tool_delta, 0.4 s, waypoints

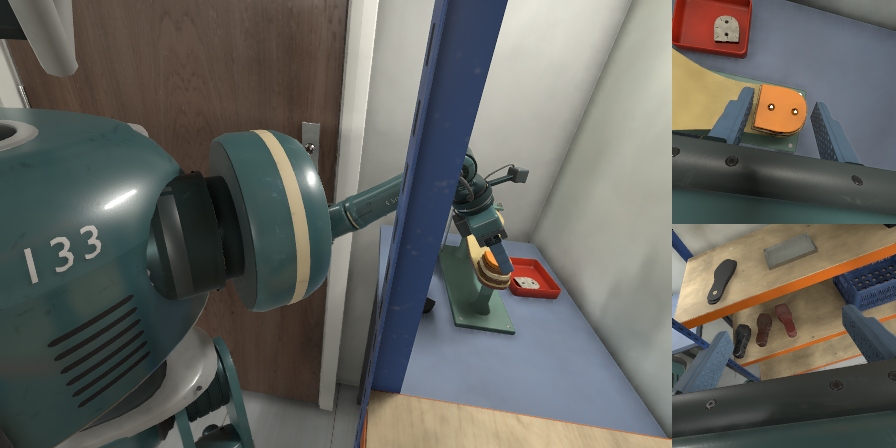R -352 103 -146, 88 43 -20, -25 5 -97, 110. L 335 346 515, 60 80 -7, -13 1 -99, 58. Base. Camera 496, 4 50 86, 100 -7 0

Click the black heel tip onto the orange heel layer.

R499500500 L506500492500501499500 B500500500
